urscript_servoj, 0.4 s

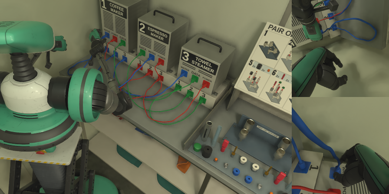R joints 39 15 -32 90 -6 -35 -29, 700 -100 144, 86 -36 -37, 47 84 27, 13, tips 15 27 124, 16 67 125, 6 44 71, -10 41 62, -22 40 56. L joints 35 13 -34 125 -4 -97 -47, 512 112 180, 61 61 -51, -56 79 27, 13, tips 15 -27 124, 16 -66 125, 7 -44 74, -10 -40 66, -21 -39 60. Torso joints 290. Base. Camera -602 -442 983, 71 3 -71, 9 -100 4
servoj([0.6749, 0.2655, -0.5554, 1.5642, -0.1022, -0.6065, -0.5110]) # right
rq_move(221) # right
set_thumb([0.015, 0.027, 0.124]) # right
set_index([0.016, 0.067, 0.125]) # right
set_middle([0.006, 0.044, 0.071]) # right
set_ring([-0.010, 0.041, 0.062]) # right
set_little([-0.022, 0.040, 0.056]) # right
servoj([0.6125, 0.2318, -0.5982, 2.1772, -0.0742, -1.6975, -0.8250]) # left
rq_move(221) # left
set_thumb([0.015, -0.027, 0.124]) # left
set_index([0.016, -0.066, 0.125]) # left
set_middle([0.007, -0.044, 0.074]) # left
set_ring([-0.010, -0.040, 0.066]) # left
set_little([-0.021, -0.039, 0.060]) # left
set_torso([0.290])
set_base([0.000, 0.000, 0.0000])

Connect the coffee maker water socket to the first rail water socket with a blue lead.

servoj([0.6703, 0.2625, -0.5554, 1.5702, -0.1090, -0.6106, -0.5086]) # right
set_thumb([0.015, 0.028, 0.124]) # right
set_index([0.015, 0.066, 0.125]) # right
set_middle([0.007, 0.044, 0.073]) # right
set_ring([-0.010, 0.041, 0.065]) # right
set_little([-0.021, 0.040, 0.059]) # right
rq_move(220) # left
set_index([0.015, -0.066, 0.125]) # left
set_middle([0.007, -0.044, 0.075]) # left
set_ring([-0.010, -0.040, 0.065]) # left
set_base([0.000, 0.000, -0.0003])
